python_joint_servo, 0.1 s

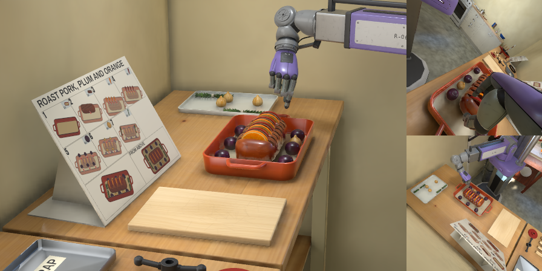R joints 5 90 73 35 -105 -119, 556 56 113, 9 4 -99, -46 89 0, 21, tips 15 19 122, 15 75 123, 7 36 87, -9 31 79, -18 32 70. Torso joints 672. Base. Camera -222 1684 648, 51 -79 -33, -84 -54 -2
arm.servo_j([0.082, 1.576, 0.073, 0.605, -1.828, -2.084])
arm.gripper.move(0.021)
arm.move_thumb(0.015, 0.019, 0.122)
arm.move_index(0.015, 0.075, 0.123)
arm.move_middle(0.007, 0.036, 0.087)
arm.move_ring(-0.009, 0.031, 0.079)
arm.move_little(-0.018, 0.032, 0.070)
torso.move(0.672)
base.move(0.000, 0.000, 0.000)

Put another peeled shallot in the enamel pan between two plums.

arm.servo_j([0.167, 1.570, 0.091, 0.621, -1.717, -1.930])
arm.gripper.move(0.022)
arm.move_index(0.015, 0.076, 0.123)
arm.move_middle(0.006, 0.036, 0.086)
arm.move_ring(-0.009, 0.031, 0.078)
